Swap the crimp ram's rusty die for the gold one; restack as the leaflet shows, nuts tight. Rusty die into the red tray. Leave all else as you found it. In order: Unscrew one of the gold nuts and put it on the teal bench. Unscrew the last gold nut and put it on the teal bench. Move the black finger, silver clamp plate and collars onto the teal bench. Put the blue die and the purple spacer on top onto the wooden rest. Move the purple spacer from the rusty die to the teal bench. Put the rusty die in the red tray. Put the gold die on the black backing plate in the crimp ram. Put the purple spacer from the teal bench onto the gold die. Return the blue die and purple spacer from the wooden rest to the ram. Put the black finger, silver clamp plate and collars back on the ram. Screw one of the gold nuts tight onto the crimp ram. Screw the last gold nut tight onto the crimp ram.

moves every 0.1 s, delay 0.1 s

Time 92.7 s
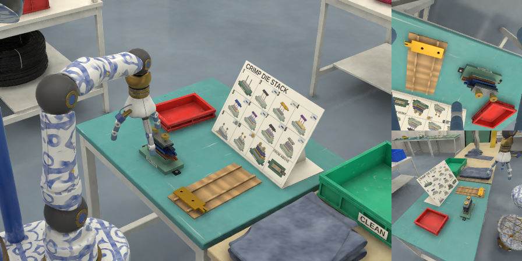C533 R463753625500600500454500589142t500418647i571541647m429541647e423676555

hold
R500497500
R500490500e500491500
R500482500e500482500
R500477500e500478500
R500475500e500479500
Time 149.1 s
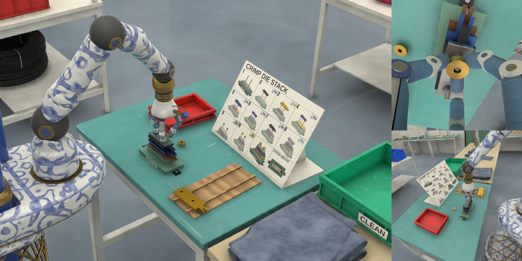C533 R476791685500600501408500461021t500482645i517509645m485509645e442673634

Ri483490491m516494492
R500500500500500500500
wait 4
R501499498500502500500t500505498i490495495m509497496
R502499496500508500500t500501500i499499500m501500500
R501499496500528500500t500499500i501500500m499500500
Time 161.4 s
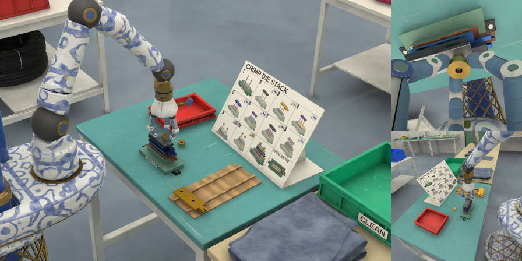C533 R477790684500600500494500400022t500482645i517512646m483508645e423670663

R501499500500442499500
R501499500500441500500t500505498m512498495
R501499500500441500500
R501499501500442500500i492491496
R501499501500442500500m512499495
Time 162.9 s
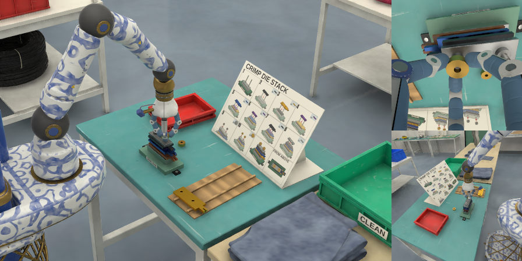C533 R477790684500600500490500599021t500481645i518510646m484507645e433669646

R499499500499442500500t500507497m510500496
R499499499500441500500
R499499499500441501500
R499499499499442500500e511504485
R499499499499442500500
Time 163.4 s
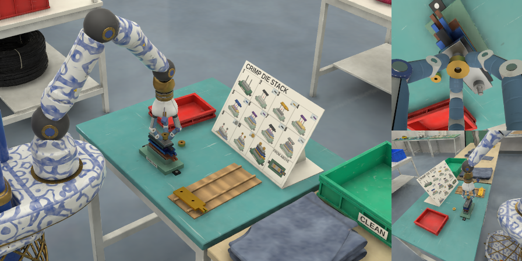C533 R477790685500600500407500536021t500482645i518510646m484508645e438670640

R500500498500446500500
R500500498500466500500
R500499498500488500500
hold
hold
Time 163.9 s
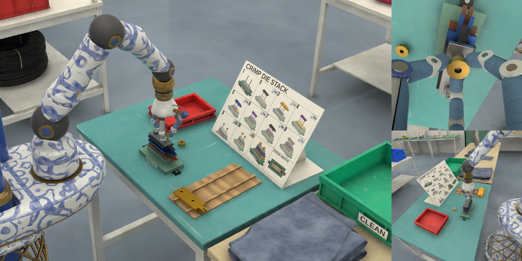C533 R477790685500600500407501463021t500482645i517510646m484509645e442672635

R500500499500500500500t499506498i491493495m511498496
hold
hold
hold
R500500498500502500500t499505498i492493496m509498497
R500499498500508500500t500502499i496497498m504499498
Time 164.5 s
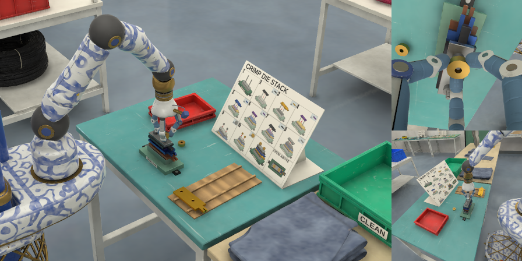C533 R477790685501600501407501462021t500482645i517510646m484508645e442672634

R500499498500528501500t500499500i501500500m499500500
R500500498500548501500t500499500i501501500m499501500
R500500499500558500500t500499500i501501500m499501500
R500500500500561500500t500498500i502502500m499500500
R500500500500560500500m499500500
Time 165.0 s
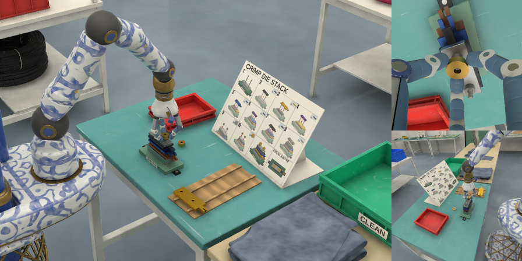C533 R477790684500600500410500544026t500480646i519511646m482511646e438670640

R500499500500559500500
R499499500500559500500t500498500m498501500
R499500501500560500500t500497500i501500500m498501500
R500500500500560500500t500497501m498502501
R500499500500559500500m498501501
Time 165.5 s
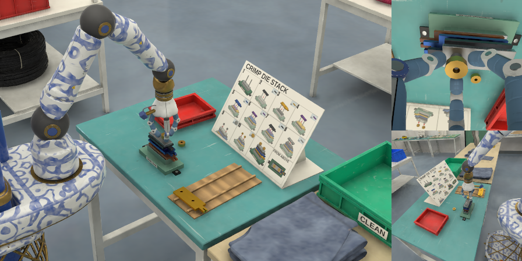C533 R477790684500600500490500599031t500476646i521512646m480511646e434669645

R500499500501559500500
R500500501501559500500
R500500500500559500500i501501501m499501500
R500500500500559500500
R500500500500559500500
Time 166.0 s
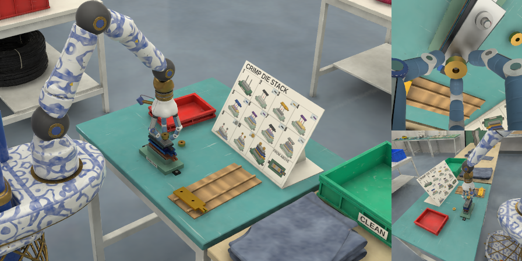C533 R477790684500600500585500553034t500475647i522513646m478512647e430669650

R500500500500559500500
R500500500500559500500
R500500500500559500500
R500500500500560500500
R499499500501560500500
